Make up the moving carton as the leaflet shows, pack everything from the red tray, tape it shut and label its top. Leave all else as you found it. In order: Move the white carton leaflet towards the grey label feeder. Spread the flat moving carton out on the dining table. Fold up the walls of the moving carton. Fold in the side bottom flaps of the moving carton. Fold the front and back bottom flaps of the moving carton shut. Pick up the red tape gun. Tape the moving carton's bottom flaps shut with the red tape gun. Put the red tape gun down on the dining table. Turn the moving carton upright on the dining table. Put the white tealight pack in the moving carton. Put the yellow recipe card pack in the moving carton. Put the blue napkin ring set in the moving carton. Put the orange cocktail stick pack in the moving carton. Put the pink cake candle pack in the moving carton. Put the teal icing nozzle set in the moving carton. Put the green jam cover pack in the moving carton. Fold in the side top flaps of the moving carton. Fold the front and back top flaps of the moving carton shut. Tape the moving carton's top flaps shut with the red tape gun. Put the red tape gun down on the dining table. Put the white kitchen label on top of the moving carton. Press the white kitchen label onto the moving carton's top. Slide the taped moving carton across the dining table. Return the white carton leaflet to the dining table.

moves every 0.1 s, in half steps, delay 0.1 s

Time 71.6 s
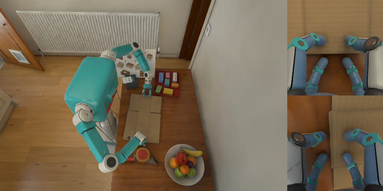C556 R495845360503598521579485560043t500471623i528500623m500528623r471500623e449765300 L511844478494588453422467447043t500529623i529500623m500473623r473500623e477766557

R499500502 L497492495
R499496504m500501500 L495486488
R499496510 L496486482m500499500
R500496515 L496492482e510498492
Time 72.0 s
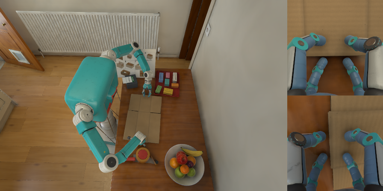C556 R495845361502598521579485560044t500471623i529500623m500528623r471500623e449765300 L510842476494588454422467447045t500529623i529500623m500471624r471500623e477765556

R502496517 L498496483
R502498515 L498494483m500501500r501500500
R501496513511500497500r501500499 L496480484
R499494510522500496500r503500499 L495464486m500503499
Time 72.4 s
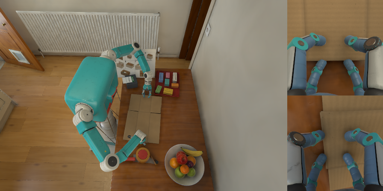C556 R496844363503597522579484559047t500469624i529500623m500529623r469500624e450766301 L510841474494589455422468446047t500529623i529500623m500468624r469500623e479765555

R500494508530500498500i499500500m500498499 L499452487m500504499r504500500
R501496511532500496500t500507498i493500498m500492498r510500498 L503446488m500505499
R504496516533500494500t500508498i491500497m500491497r511500497 L506442491m500505499r505500499
R505496520535500495500t500507498 L510438494m500506499
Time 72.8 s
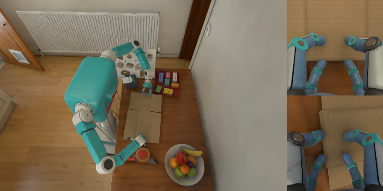C556 R496844363505591541579471555040t500470623i524500622m500523622r469500623e444767297 L511831474495589455422468446047t500529623i529500623m500468623r469500624e480759557

R510494525533502494500 L514434495496504501500r506500499
R512494530531502494500i499500500 L517432498494504500500m500507499r506500499
R514494539533502494500 L520430501492504500500r506500499
R515494545535502495500 L522428502489504501500r506500499
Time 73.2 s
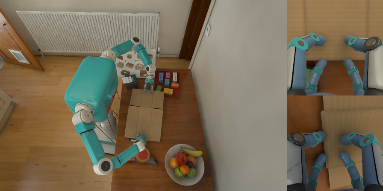C556 R499843367509581557578459547035t500471622i520500620m500520620r470500623e441770297 L515818475494588453421467448046t500529623i529500623m500470623r470500623e480754558

R517494552535502495500t500504499i501500501m500501501r508500498 L523428498485504502500m500507499r506500499
R519494561537502493500t500503499i502500501m500502501r507500498 L521426493482504504500
R517494569539502492500t500502500i503500501m500503501r506500499 L511424484482504504500r507500499
R512492576539500494500t500502500i503500501m500503501r505500500e497558543 L501424473481504503500m500507499
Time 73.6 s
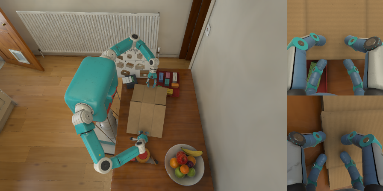C556 R503842377514563576577445532037t500471622i522500621m500522621r470500622e437782303 L520800476492583445421461453045t500529623i529500623m500470623r471500623e479746560

R510488577539500494500t500503500i500500499m500500501r508500499e498556545 L493428459478502504500
R510486561535500493500t500505499i498500499m500498499r508500498 L491434450478500504500m500504500r503500500e510492492
R505474541531500494500t500504499i499500500m500499499r507500498 L482444435482500505500m500504500r502500500e521498483
R501468525526500495500i501500501m500501500 L482458422484500504500i497500500e533512470
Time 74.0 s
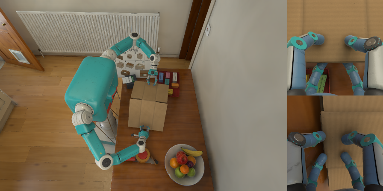C556 R505840388516544588575436518037t500471623i522500621m500522621r470500623e437790309 L519786467490575434421454460044t500529623i532500623m500473623r473500623e480744560

R501456513528500495500t500502500r505500499 L483474417486502505500i495500500m500503500r501500500e539518463
R500442506533500494500t500501500i503500502m500503502 L481484416486500505500t500498499i493500499
R500438500535500493500i504500502r504500499 L481492418486500505500t500497499i490500498m500503499
R498438491538500492500m500503502 L483500425486500506500t500495499i488500498r501500500
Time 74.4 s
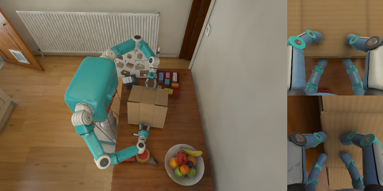C556 R505829389517520596572431502037t500473623i523500621m500523622r473500623e432796313 L515779448488566426422447466044t500530623i532500624m500473623r473500623e489747551

R496448482533500492500t500498501i506500502m500506502r498500501 L489498435482500504500t500498500r499500500
R495456482528500495500i507500502m500507502r498500501 L489502449481500503500i492500498m500501500r498500500
R496472491518500496500t500499500i507500502m500507501 L493502473474500505500t500501500i492500498
Ri507500502m500507501 L497500497465500507500
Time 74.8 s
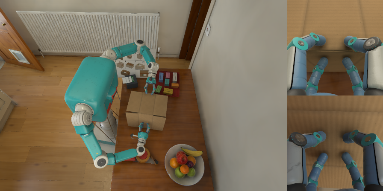C556 R504820386518500598570429488042t500471623i527500622m500527623r472500623e428799315 L513779437486553417424440475042t500528623i527500623m500473623r472500623e491755547

L501498511462500508500m500499500
Ri505500501 L501498513463500507500i499500499
R499496502 L501498511463500507500i504500501
Rm500498500 L501500511463500507500i505500501
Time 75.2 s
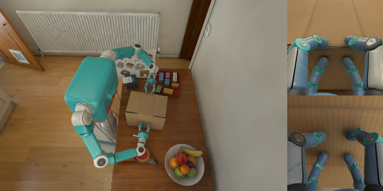C556 R504820386518500598569429487047t500472623i531500624m500532623r472500623e428799315 L514779439483528405427432493043t500529623i524500622m500473623r472500623e483770549

Ri501500501 L501502511464500505500m500499500
R498498501i499500500m500497500 L501502511465498505500
R499498502i497500500 L501502511465498507500
Ri497500499 L501506511465500505500i501500500
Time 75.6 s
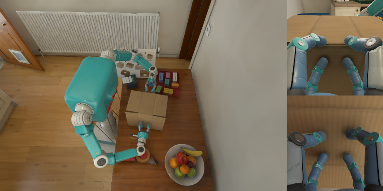C556 R504820386518500598569429487044t500472623i531500624m500529623r472500623e428799315 L514779441483501401430429511044t500529623i528500623m500472623r472500623e473786546

R499498502 L500522506479500502500e475542479
Ri498500499 L500542500
L497558495504500499500r498500501
R499498504 L498568493509500498500
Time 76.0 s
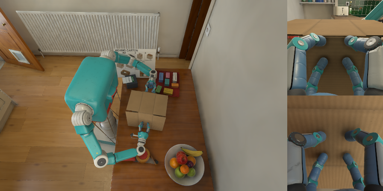C556 R504820387518500598569429487043t500472623i529500623m500528623r472500623e428799315 L514788442483493402431430517043t500529623i528500623m500472623r473500623e469793542

R498498506 L498576491511500499500m500499501
R498498508 L496578491513500499500r496500501
L496548493m500497501r495500502
Ri500500501 L496516493r494500502
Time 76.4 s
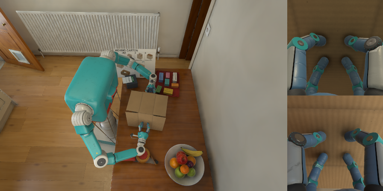C556 R504820386518500598569429487043t500472623i529500623m500528623r472500623e428799315 L514802441483499401431429512041t500529623i528500623m500475622r475500622e468795540

Lm500495502r493500502
Rm500501501 Lm500494502r492500502
R499496510 Lr491500503
R499482510 Lm500493502r490500503
R499464510e506484485 Lm500492503
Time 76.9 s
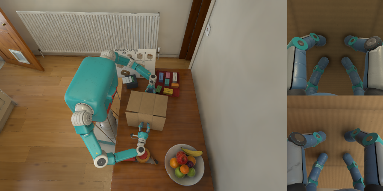C556 R504820386518499598569429487043t500472623i528500623m500528623r472500623e428799315 L514802441483500401431429512041t500529623i528500623m500475622r475500622e468795539

R499452510i501500501e505480481 Lm500491503r489500503
R499450510 L496500491m500491503r489500503
R499446512 L495500488r489500503
R501442513 L495498488m500491502
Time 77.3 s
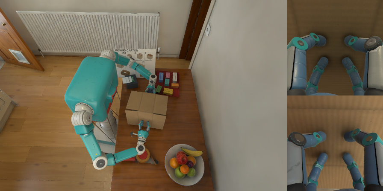C556 R504810387518500598569429487043t500472623i528500623m500528623r472500623e428795311 L514803441483500401431429512043t500529623i528500623m500473623r472500623e468795539

R502442515 L495498486r490500503
R502438517i502500501m500502501 L494498484
R501436519 L493496479
R501436521e519474482 L494496478m500496501
